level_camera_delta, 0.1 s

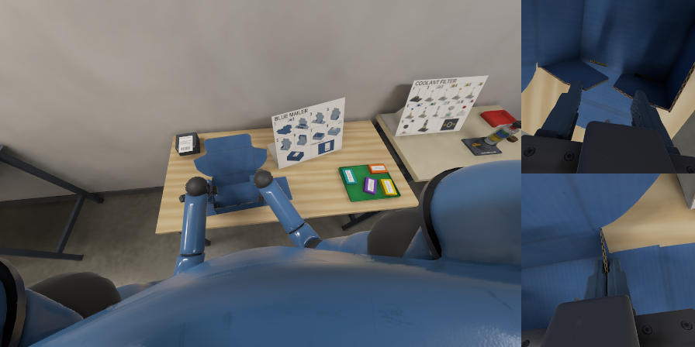R -11 792 424, -9 87 49, 98 0 19, 6. L -233 768 325, -5 96 28, 19 28 -94, 60. Base. Head -10 60. Camera 861, 0 87 50, 100 0 0

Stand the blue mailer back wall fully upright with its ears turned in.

R501507491516500503494 L499505500498500500501 B500500500 E501500
